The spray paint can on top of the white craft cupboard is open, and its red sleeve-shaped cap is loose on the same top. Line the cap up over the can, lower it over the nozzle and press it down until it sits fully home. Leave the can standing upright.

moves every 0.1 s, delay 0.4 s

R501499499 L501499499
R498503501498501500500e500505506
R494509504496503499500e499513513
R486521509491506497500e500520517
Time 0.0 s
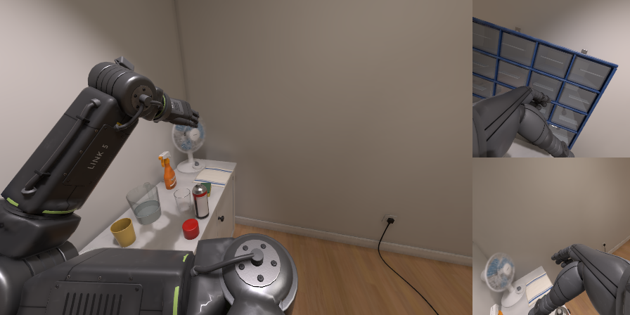C525 R456523365455552573585500552081t513490603i518589604m503590605r489590602l476588586e432557277 L398535273471549582595508529081t513510603i518411604m503410605r489410602l476412586e423516170

R479532514487509496500e500519511
R475542517483512495500e500510502
R474547516482513495500e500499496
R475549514481513494500e499491492
R477551512481513494500e500485493 Le500500500
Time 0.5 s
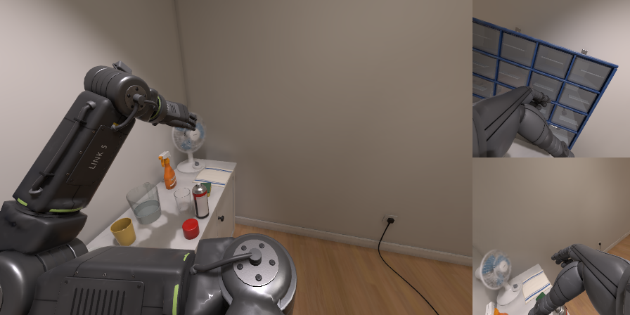C525 R453529367461559571588502547081t513490603i518589604m503590605r489590602l476588586e431562281 L398535273471549582595508529081t513510603i518411604m503410605r489410602l476412586e423516170

R481553510481513494500e500481496 Le500500499
R484555509481513495500e501475498
R488556506481513495500e502472502
R492557503481513495500e503469507
R496558499482512495500e503476511
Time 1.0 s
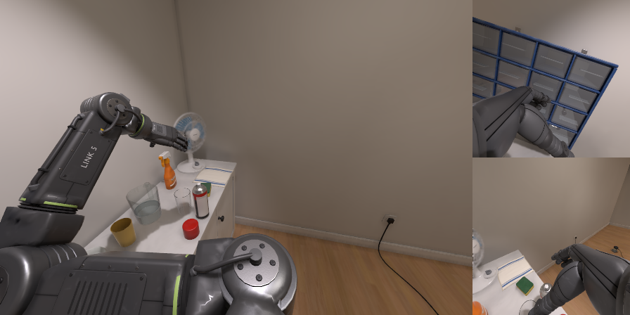C525 R443550373480579558596504528081t513490603i518589604m503590605r489590602l476588586e432559279 L398535273471549582595508529081t513510603i518411604m503410605r489410602l476412586e424516170

R501559495484511495500e502488510
R506561491489508497500e500499505
R512563487e500499493
R518563484e500498487
R522561480499500500500e501493485
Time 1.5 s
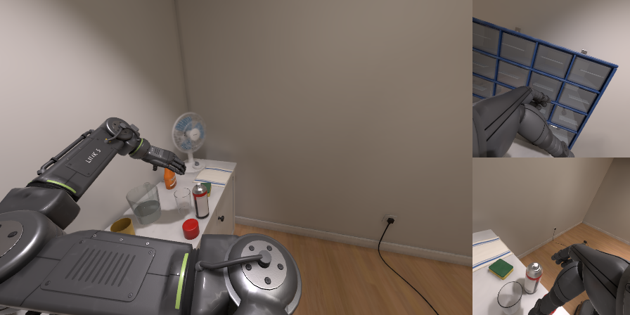C525 R440575374495593538600501509081t513490603i518589604m503590605r489590602l476588586e432549281 L398535273471549582595508529081t513510603i518411604m503410605r489410602l476412586e424516169

R525557478e502490488
R526552477e503485492
R524543480e503486497
R518530484e502489500
R512518489e502491502
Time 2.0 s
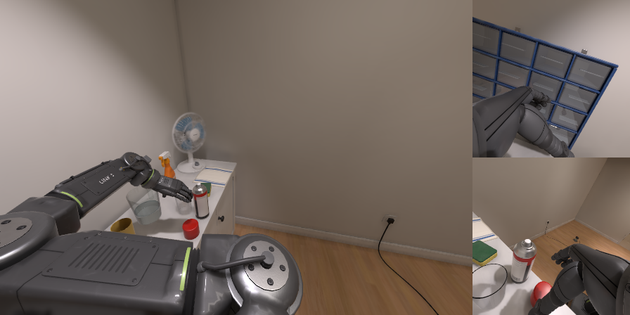C525 R447601368498594533600500505081t513490603i518589604m503590605r489590602l476588586e433547277 L398535273471549582595508529081t513510603i518411604m503410605r489410602l476412586e424516170

hold
hold
hold
hold
hold
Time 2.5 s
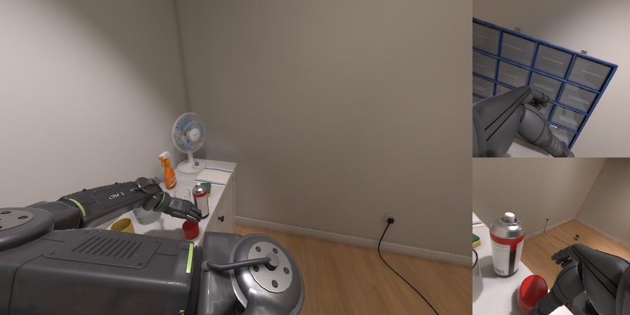C525 R453614362498594533600500506081t513490603i518589604m503590605r489590602l476588586e434542276 L398535273471549582595508529081t513510603i518411604m503410605r489410602l476412586e424516170

hold
hold
R502499499
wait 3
R501507503e499502506
R501516506e499503515
R501530509e499506524
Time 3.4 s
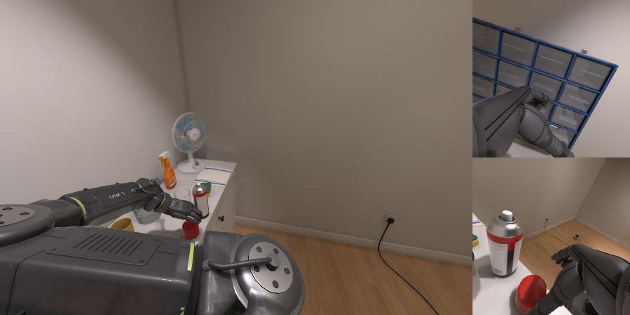C525 R454614361498595533600500505081t513490603i518589604m503590605r489590602l476588586e434542276 L398535273471549582595508529081t513510603i518411604m503410605r489410602l476412586e424516169

R501540510e499509529 L501500500
R500543508e500510531
R500540505500500500500e500512527
R500531502e501509521
R501522500e501506515
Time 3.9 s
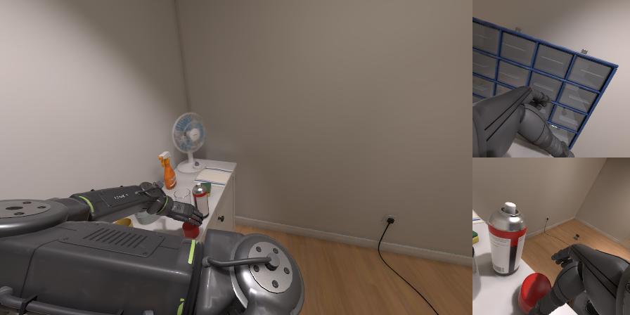C525 R454622364498595533600500505081t513490603i518589604m503590605r489590602l476588586e433543283 L398535273471549582595508529081t513510603i518411604m503410605r489410602l476412586e424516170

Re501503509
R501504499
hold
hold
Rt500502501i500498501m500497500r500497500l500498501
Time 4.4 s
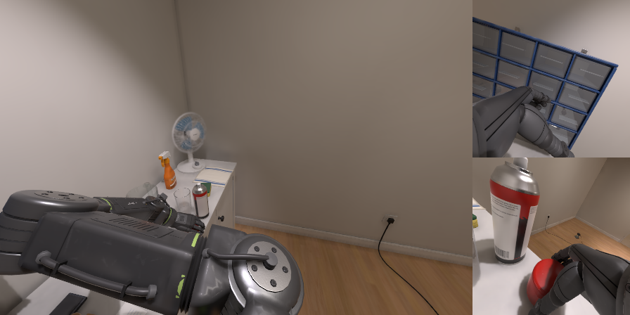C525 R454635365499595533600500505081t513490603i518589604m503590605r489590602l476588586e434547291 L398535273471549582595508529081t513510603i518411604m503410605r489410602l476412586e424516169

Rt500505501i500495501m500495500r500495500l500497502
Rt500504501m500495500r500495500
Rt500506500i500495500m500495500r500495500
Rt500506500i500495500m500495500r500495500l500497502
Rt500505500i500495500m500495500r500495500l500496502
Rt500506500i500495500m500495500r500495500
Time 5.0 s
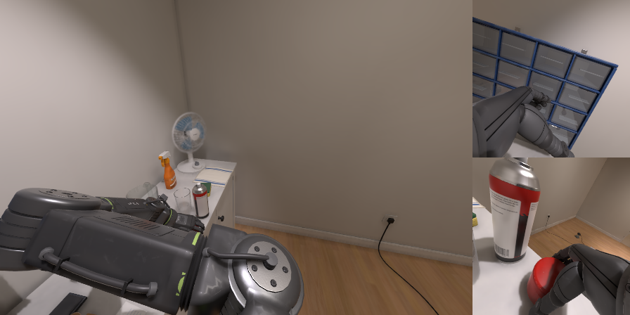C525 R454635365498595533600500505078t513494604i518584605m503585605r490585602l476585587e434546291 L398535273471549582595508529081t513510603i518411604m503410605r489410602l476412586e424516169

Rt500506500i500495500m500495500r500495500l500497501
Rt500505500i500495500m500495500r500495500l500497501
Rt500501500i500499500m500495500r500495500
Rt500505500i500498500m500499500r500495500l500495502
Rt500511500i500496500r500497500l500494502
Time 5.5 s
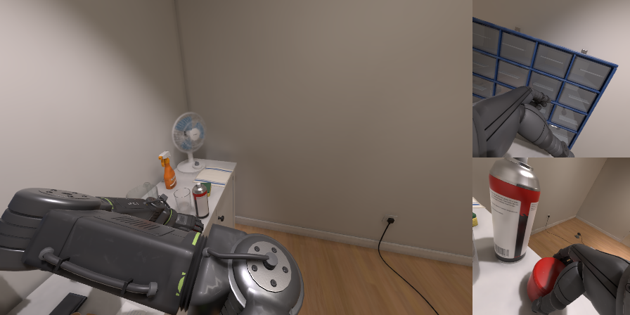C525 R454635365498595533600500505063t513502604i518577605m503578605r490577602l476581590e434546291 L398535273471549582595508529081t513510603i518411604m503410605r489410602l476412586e424516169

Rt500516500i500493501m500498500
Rm500496500
R501498499t500515499i500491500m500494499r500498500l500498500
R501491500i500490500m500494500e501493500
R501481500r500497500e504482501
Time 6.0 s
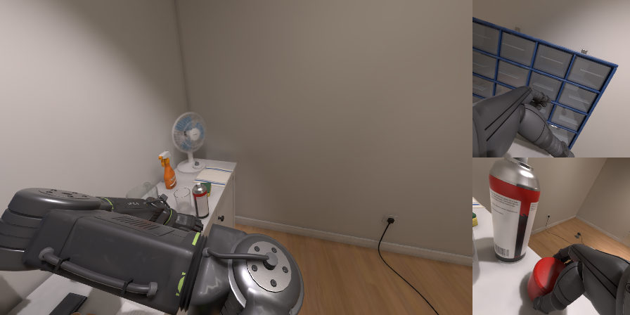C525 R454635365498595533600500505059t513504604i518576605m503577605r490572602l476574592e434546291 L398535273471549582595508529081t513510603i518411604m503410605r489410602l476412586e424516169

R501465500i499492500e506472497
R501451500
R501441501
R502437503
R503436506
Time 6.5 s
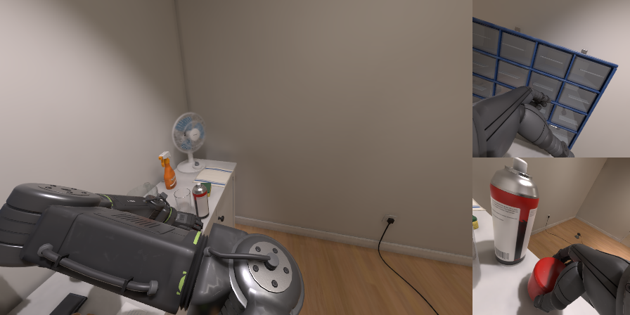C525 R454630366498595533600500505057t513506604i518575605m503576605r490571602l476572592e435542291 L398535273471549582595508529081t513510603i518411604m503410605r489410602l476412586e424516169

R503436509
R504437514
R506440520
R508448530
R511460540500499500500
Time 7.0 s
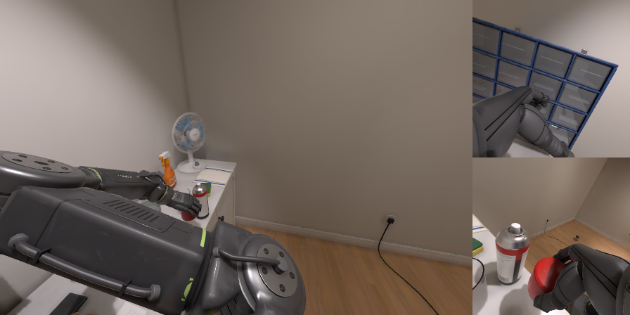C525 R454605368498595532600500505057t513506604i517575605m503575605r489571602l476572592e439528286 L398535273471549582595508529081t513510603i518411604m503410605r489410602l476412586e424516170

R512477547
R513492547e501515539
R511501537e498520532
R508504526
R504503513
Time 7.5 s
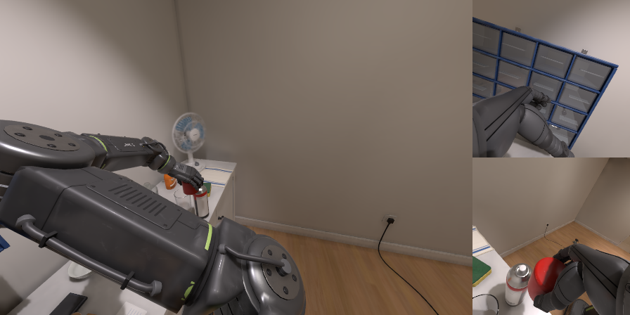C525 R457585381498595532600500506057t513506604i517575605m503575605r489571602l476572592e442523292 L398535273471549582595508529081t513510603i518411604m503410605r489410602l476412586e424516170

hold
hold
hold
hold
R501505499500500499500
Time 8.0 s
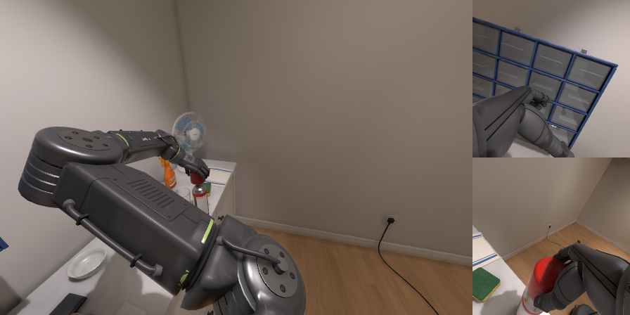C525 R460586391498595532600500506057t513506604i517575605m503575605r489571602l476572592e442528301 L398535273471549582595508529081t513510603i518411604m503410605r489410602l476412586e424516169

R501510499499500499500e494513501
R501517499e491521502
R501521499498500499500e490526502
R501522498e490527501
R501520498e491526500
R501515498e493522499
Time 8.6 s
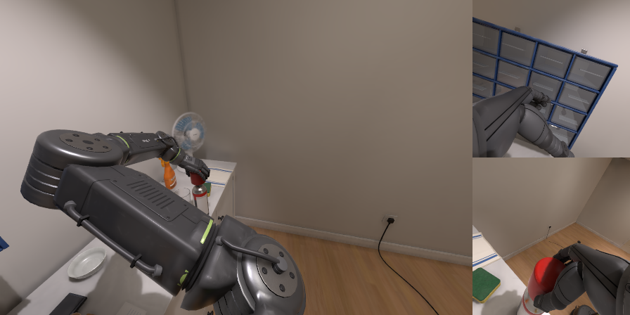C525 R460588391499595532600499506057t513506604i517575605m503575605r489571602l476572592e441531302 L398535273471549582595508529081t513510603i518411604m503410605r489410602l476412586e424516169

R501510499e495517499
R501505499
hold
hold
hold
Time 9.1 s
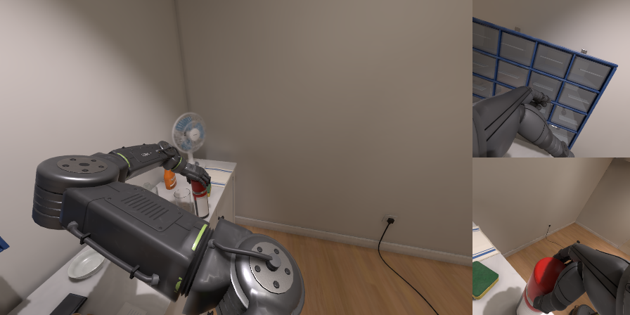C525 R460597391500595530600499506059t513504604i517575605m503576606r489571602l476572592e438541301 L398535273471549582595508529081t513510603i518411604m503410605r489410602l476412586e424516169

hold
hold
hold
R501499498
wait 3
R501500498t500524498i500488500m501494499r500497500
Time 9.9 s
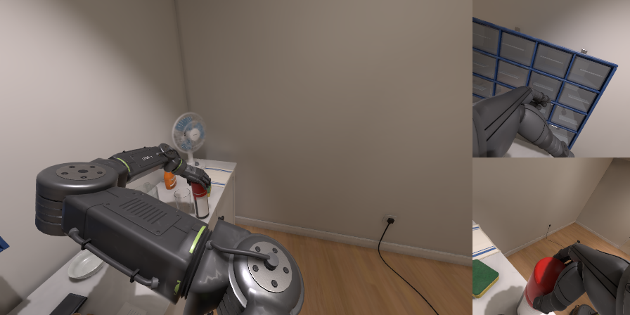C525 R460598391499595530600499506059t513504604i517575605m503576606r489571602l476572592e437542301 L398535273471549582595508529081t513510603i518411604m503410605r489410602l476412586e424516169

R501502498t501533495i500483499m501491499r500496500
R501504498e497511499
R501506499t501534495i499482499m500490499l500499500e497514500
R501508499t500533494e497514500
R501510499
R501513499
R501514500
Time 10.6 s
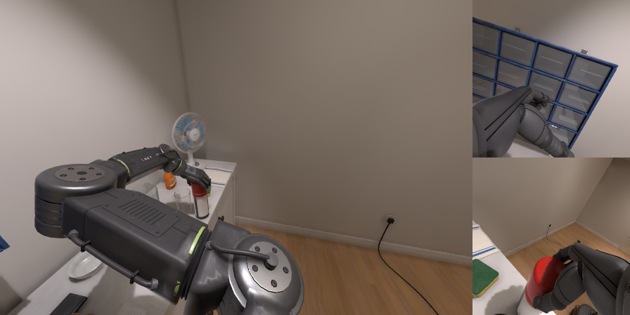C525 R460599391499595531600499506058t514504604i518575605m504576605r489570602l476571592e436544301 L398535273471549582595508529081t513510603i518411604m503410605r489410602l476412586e424516170

R501516500t500533494r500496499
R501517500
R501518501
R501517501
R501519501
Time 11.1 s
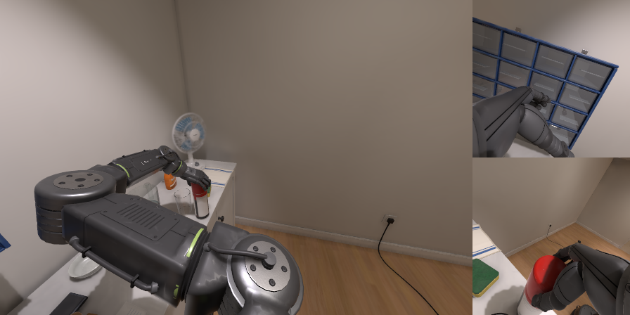C525 R459600392499595531600499507058t517505604i519575605m504576605r489570602l477571592e436546302 L398535273471549582595508529081t513510603i518411604m503410605r489410602l476412586e423516170

R501518501
R501518501
R500501502499500500500
hold
hold
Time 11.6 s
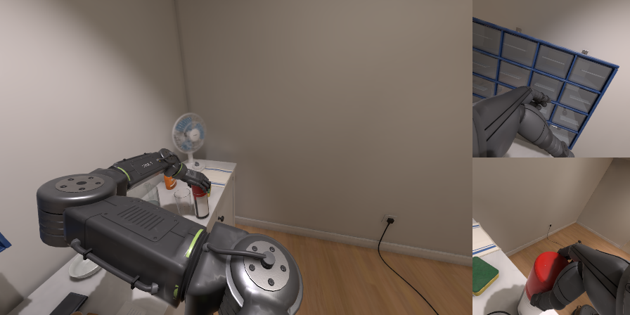C525 R459602392499595531600498507058t518505604i519575605m504575605r489569601l477571592e435548302 L397535273471549582595508529081t513510603i518411604m503410605r489410602l476412586e423516171

hold
hold
hold
R501501500499501500500t499524498i499487500m500493500r501498500
R501499500t500507500i500496500m500498500r500499500
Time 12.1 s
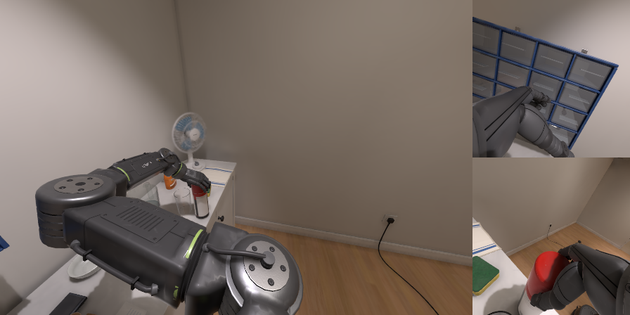C525 R459602391500595531600498507058t517505604i518576605m503575605r488569602l477571592e436547301 L397535273471549582595508529081t513510603i518411604m503410605r489410602l476412586e423516170

Rt500499500i500501500m500501500r500501500l500501500
R501498499t500499500i500501500m500501500r500502500l500502500
R501494499t500499500i500502500m500502500r500502500l500503500
R502486498t500498500i500502500m500503500r500503500l501501500
R503473496t499493500i500506500m500506500r500508500l500505499e503481497
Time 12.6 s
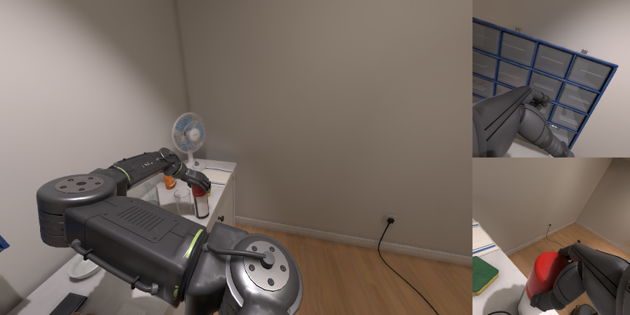C525 R460602391500595530600498506061t517503604i519577605m503576605r488569602l476571592e436547301 L398535273471549582595508529081t513510603i518411604m503410605r489410602l476412586e424516169

R504461491t497489500i499510500m500510500r501514500l500510496e506466492
R508452482t497489499i499509499m501510500r501514500l500511495e510451484
R512449472t497494499r501509500e514444475
R516456462r500506500l500506497e516445467
R518467457r500503500l499506497e517452463
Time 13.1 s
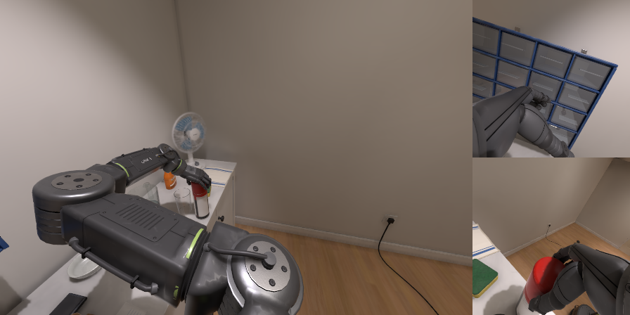C525 R460595390500595530600498506076t516495604i518584605m503583605r488579602l476579590e437542300 L398535273471549582595508529081t513510603i518411604m503410605r489410602l476412586e424516169

R516480462e513466468
R512489472e509480476
R507495484
hold
R502500497
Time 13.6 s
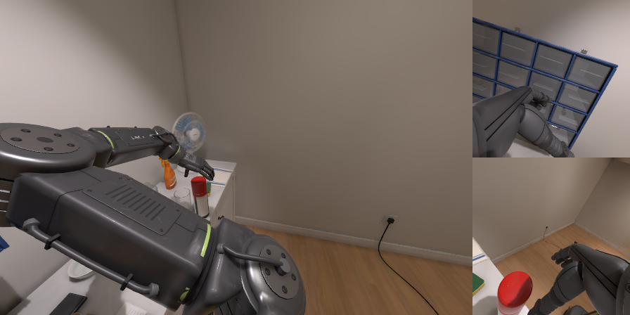C525 R466579377499595531600499506081t513489603i518589604m504590605r489590602l477587586e443521288 L398535273471549582595508529081t513510603i518411604m503410605r489410602l476412586e424516170

hold
hold
hold
hold
hold
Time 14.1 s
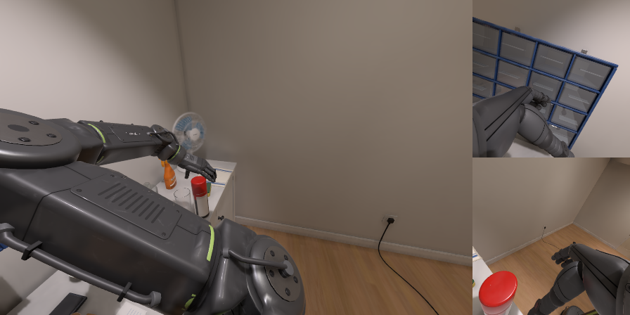C525 R468577373500595530600498506081t513489603i518589604m504590605r489590602l476588586e444518284 L398535273471549582595508529081t513510603i518411604m503410605r489410602l476412586e424516169

hold
hold
hold
hold
hold
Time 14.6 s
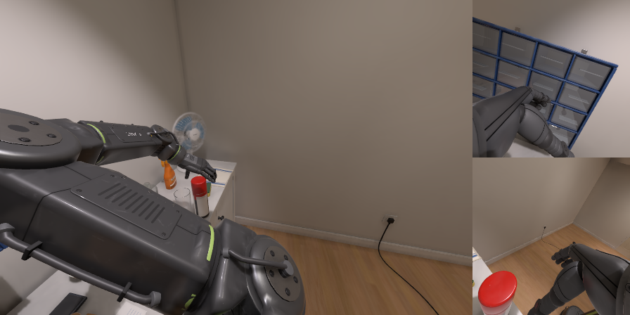C525 R468577373500595530600498506081t513489603i518589604m504590605r489590602l476588586e444518284 L398535273471549582595508529081t513510603i518411604m503410605r489410602l476412586e424516169

R501499499
done
